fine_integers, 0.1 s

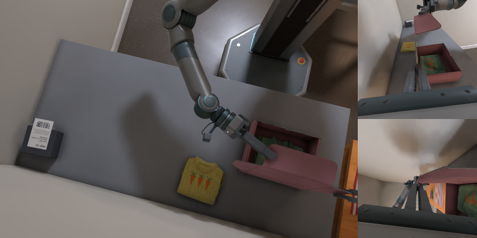R 661 -85 286, 40 92 -2, -4 0 -100, 7. L 711 182 202, 1 -86 -51, -100 -1 0, 8. Base. Camera 797 -349 1245, -18 -5 -98, -27 96 0
66149,-8523,28579,-15575,3497,-2899,677,71115,18182,20214,16004,-15832,9189,785,0,0,0

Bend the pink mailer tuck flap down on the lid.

66293,-8585,27170,-15084,1952,-4528,801,71128,18161,20211,16003,-15829,9186,892,-5,8,3
